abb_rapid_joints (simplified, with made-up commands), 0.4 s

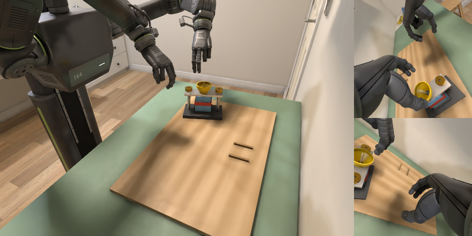R joints 136 6 -117 120 89 -71 124, 413 21 970, 0 0 -100, 97 -25 0, 36, tips 13 15 104, 20 63 105, 5 64 105, -8 33 55, -18 32 50. L joints 113 59 -105 110 117 -57 -30, 474 164 984, 3 2 -100, -27 96 1, 62, tips 12 -2 104, 20 -77 105, 5 -76 105, -8 -34 53, -18 -34 48. Torso joints 631. Base. Camera 736 -518 1261, -38 73 -57, 90 44 -4
T_ROB_R: MoveAbsJ [135.6,5.9,-117.0,120.3,88.7,-70.9,123.6], v10, fine, tool0;
T_ROB_R: g_MoveTo 36.4;
T_ROB_R: Set_thumb [12.6,14.6,104.3];
T_ROB_R: Set_index [19.8,63.4,105.3];
T_ROB_R: Set_middle [4.9,63.8,105.4];
T_ROB_R: Set_ring [-8.5,33.4,55.2];
T_ROB_R: Set_little [-17.7,32.4,49.7];
T_ROB_L: MoveAbsJ [112.7,59.2,-105.0,110.2,117.4,-56.8,-29.8], v10, fine, tool0;
T_ROB_L: g_MoveTo 62.0;
T_ROB_L: Set_thumb [12.5,-2.0,104.4];
T_ROB_L: Set_index [20.3,-76.9,105.0];
T_ROB_L: Set_middle [5.1,-76.3,105.1];
T_ROB_L: Set_ring [-8.1,-33.8,53.3];
T_ROB_L: Set_little [-18.3,-33.6,47.6];
Set_torso [631.3];
Set_base [0.0,0.0,0.0];

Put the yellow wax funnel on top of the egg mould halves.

T_ROB_R: MoveAbsJ [135.5,5.9,-117.0,120.2,88.7,-70.9,123.6], v10, fine, tool0;
T_ROB_R: g_MoveTo 36.2;
T_ROB_R: Set_thumb [12.0,14.7,104.3];
T_ROB_R: Set_middle [4.5,63.2,105.2];
T_ROB_R: Set_ring [-8.5,33.4,55.4];
T_ROB_R: Set_little [-17.4,32.5,49.1];
T_ROB_L: MoveAbsJ [117.9,61.2,-101.2,112.4,120.8,-63.2,-26.3], v150, fine, tool0;
T_ROB_L: g_MoveTo 62.4;
T_ROB_L: Set_thumb [12.5,-1.7,104.4];
T_ROB_L: Set_index [20.3,-77.2,105.1];
T_ROB_L: Set_middle [5.0,-76.9,105.0];
T_ROB_L: Set_ring [-8.1,-33.8,55.3];
T_ROB_L: Set_little [-18.4,-33.6,49.0];
Set_base [-0.1,-0.1,0.0];
